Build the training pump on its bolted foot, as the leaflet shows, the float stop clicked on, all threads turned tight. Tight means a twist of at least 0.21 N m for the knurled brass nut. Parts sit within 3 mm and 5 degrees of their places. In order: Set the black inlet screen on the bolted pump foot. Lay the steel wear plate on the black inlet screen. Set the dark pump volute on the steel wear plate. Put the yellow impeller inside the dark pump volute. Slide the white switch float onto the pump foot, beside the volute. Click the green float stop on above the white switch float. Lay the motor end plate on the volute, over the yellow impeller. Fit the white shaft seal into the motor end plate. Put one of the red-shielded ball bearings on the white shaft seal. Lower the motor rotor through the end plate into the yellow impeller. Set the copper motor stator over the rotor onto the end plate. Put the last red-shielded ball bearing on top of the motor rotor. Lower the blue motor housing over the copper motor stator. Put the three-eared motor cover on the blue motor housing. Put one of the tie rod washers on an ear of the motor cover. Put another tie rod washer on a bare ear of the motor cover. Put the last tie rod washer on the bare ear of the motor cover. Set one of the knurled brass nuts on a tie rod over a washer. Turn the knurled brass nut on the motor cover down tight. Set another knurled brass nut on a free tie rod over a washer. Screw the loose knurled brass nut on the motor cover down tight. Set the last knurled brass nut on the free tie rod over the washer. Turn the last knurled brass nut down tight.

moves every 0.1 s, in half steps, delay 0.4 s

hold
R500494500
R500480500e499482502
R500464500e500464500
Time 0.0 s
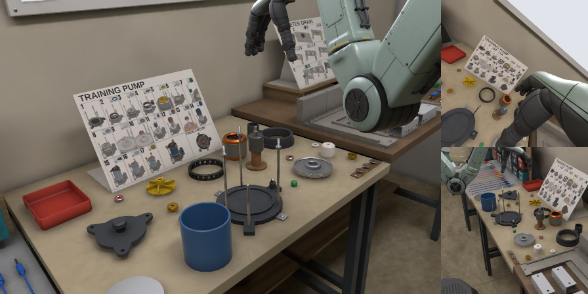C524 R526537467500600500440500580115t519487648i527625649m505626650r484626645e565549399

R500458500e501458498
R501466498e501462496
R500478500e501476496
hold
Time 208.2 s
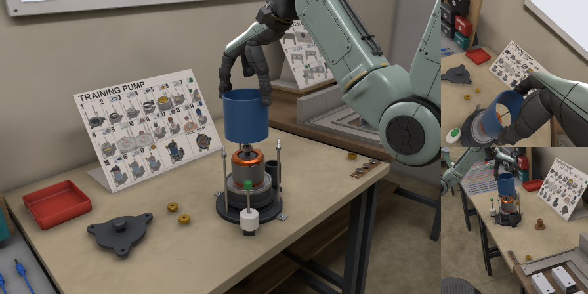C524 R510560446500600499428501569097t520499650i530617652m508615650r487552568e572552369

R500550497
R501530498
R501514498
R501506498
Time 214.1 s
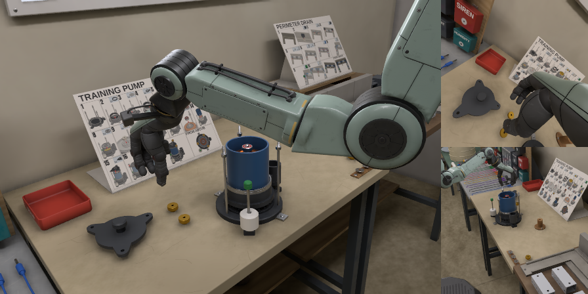C524 R451594424501600499443501582046t520524648i531590650m508589650r487548579e548547369

R481532499500502503500t500496501i500501501m500502501r500500501
R497522500r500500501
R502512501i500501500
R502508501t500499500
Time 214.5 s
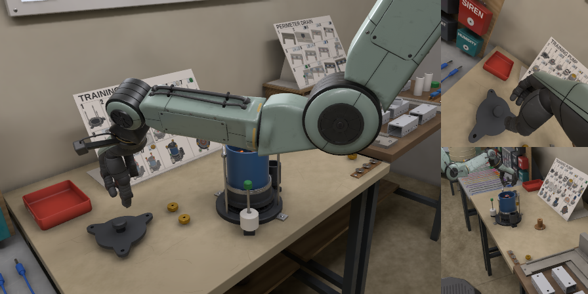C524 R435605420501600500447501585040t520528648i531587650m508586649r487548579e535542370

hold
R500502500
hold
hold
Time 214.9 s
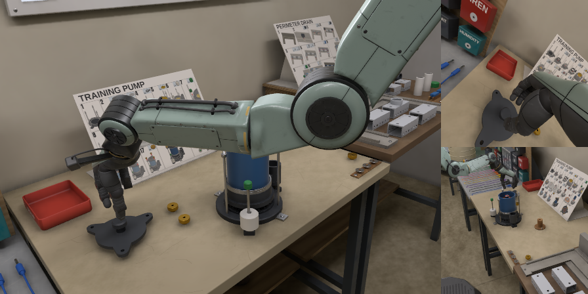C524 R434609420500600500447500585043t520525649i531588650m508587650r487548580e535541370

R502516501
R499532502
R499538502
R500534500
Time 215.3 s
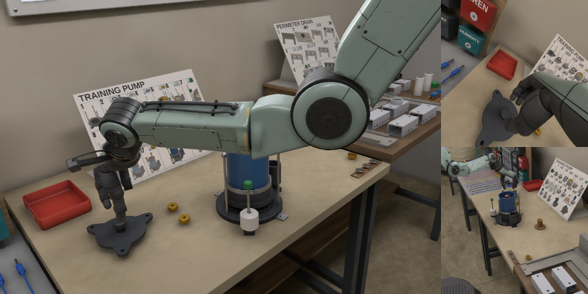C524 R434609420500600500447500585044t519525649i531588650m508587650r487548580e535541370

R503526500
R500516500
R500508500
hold
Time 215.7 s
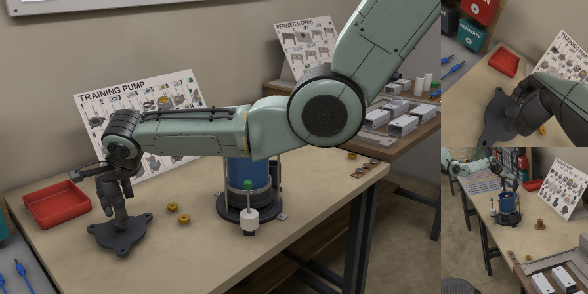C524 R433617420500600500447500585044t519525649i531588650m508587650r487548580e533540371

hold
Rt500503500i500498500m500498500
Rt500506500i500495500m500494500
hold
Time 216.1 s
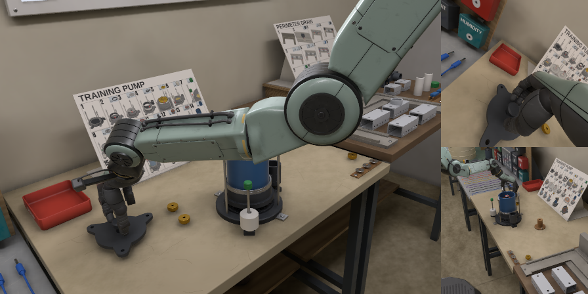C524 R433619420500600500447500585044t519525649i531588650m508587650r487548580e533540371

Rt500505500i500495500m500494500
Rt500505500i500495500m500494500
Ri500495500m500494500
Rt500499500i500495500m500499500
Rt500502499i500499500m500498499
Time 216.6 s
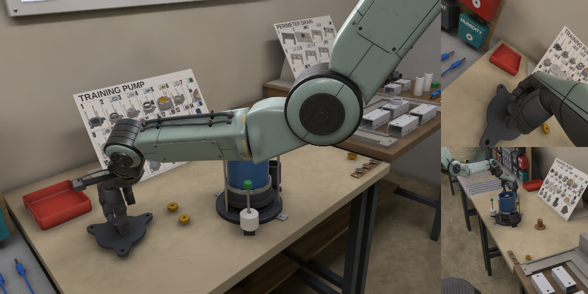C524 R433619420500600500447500585032t520531649i531583650m508581650r487548580e533540371

Rt501514497i499495499m500493497r500500498
Rt502525493i499490497m499488495r500500496
Rm499488495
Rt502523493i499489497m499487495r500500496
R499496502r500500497
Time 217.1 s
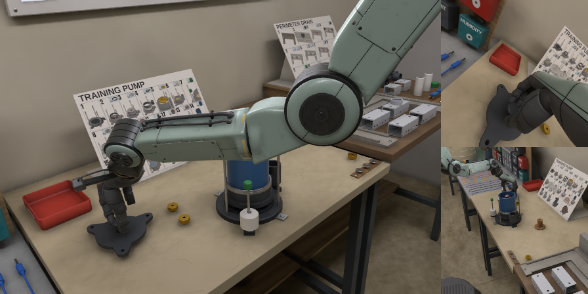C524 R433619420500600500447500585027t520532649i531578650m508578650r487548579e533540371

R499490502i498490497r500500497
R500482500r500501497
R500476500t502526492i498489496m500486495r500501497
R501474498t503529490i498487496m500485494r500501497
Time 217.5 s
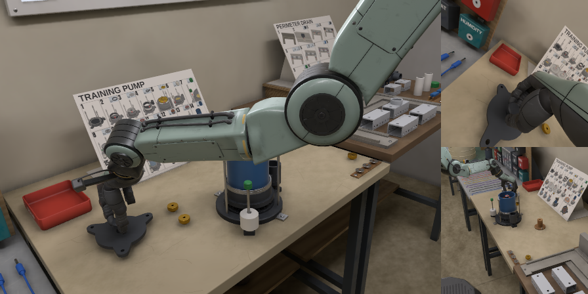C524 R434619420500600500447500585025t520534649i531577650m508578650r487548574e533540371

R500472500t503532489i497486495m500483493r500501497
R500476500
R500486500r500501498
Rr500502499
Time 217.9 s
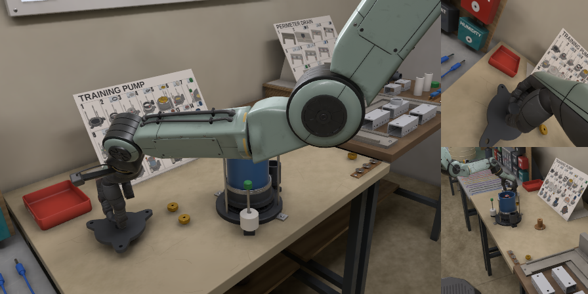C524 R433615420500600500447500585024t520534649i531577650m508578650r487549570e534541371

hold
hold
R506476502500496500500
R514456505500492500500
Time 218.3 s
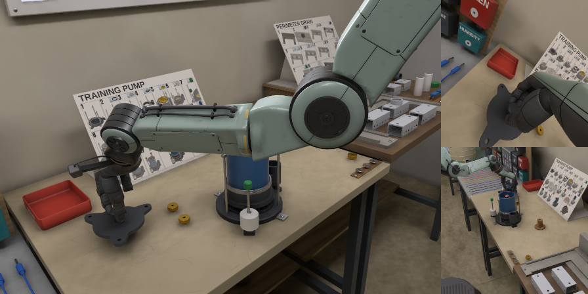C524 R433612420500600500447500585024t520534649i531577650m508578650r487552567e534541370

R530440513500482500500
R549434519498474499500
R559432524498468499500
R566434529498464499500
R567434530500464497500
